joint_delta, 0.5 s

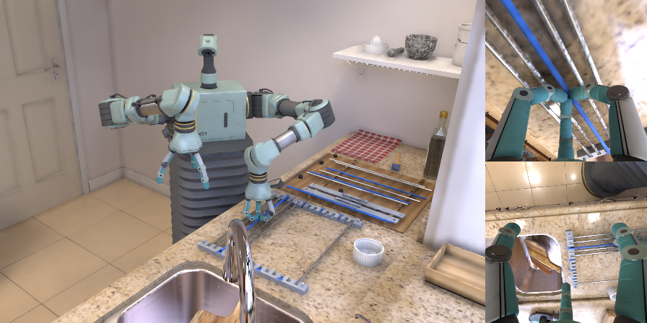R joints 109 29 -85 78 -127 136 88, 548 -177 491, 0 1 -100, -5 100 1, 142, tips 0 -82 147, 71 41 147, -71 41 147. L joints 103 20 -114 101 -108 82 95, 494 74 268, 5 2 -100, 75 66 5, 3, tips 0 15 132, 6 -4 132, -6 -4 132. Torso joints 369. Base. Camera 1805 -366 1128, -87 25 -42, 27 96 2

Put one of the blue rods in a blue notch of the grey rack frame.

L491500501500492489509497t500495497i494504495m507504495 B500500500
